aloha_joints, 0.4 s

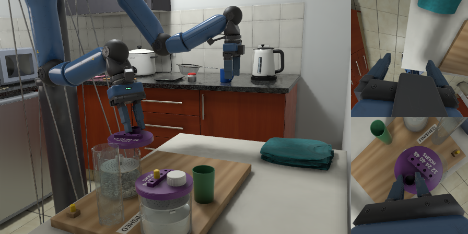R joints 9 -4 113 -8 -87 -160, 477 -311 196, 34 -19 -92, -51 -86 -1, 31. L joints 2 30 85 0 -115 -2, 597 230 279, 0 0 -100, 0 -100 0, 94. Torso joints 833. Base. Camera 996 -1082 456, -44 87 -25, 90 44 -4
[0.027, 0.522, 1.491, 0.000, -2.011, -0.027, 1.00, 0.165, -0.068, 1.974, -0.132, -1.526, -2.787, 0.32, 0.833, 0.000, 0.000, 0.000]

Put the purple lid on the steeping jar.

[0.027, 0.523, 1.488, 0.000, -2.010, -0.027, 1.00, 0.270, -0.108, 1.968, -0.097, -1.469, -2.881, 0.00, 0.833, 0.000, 0.000, 0.000]
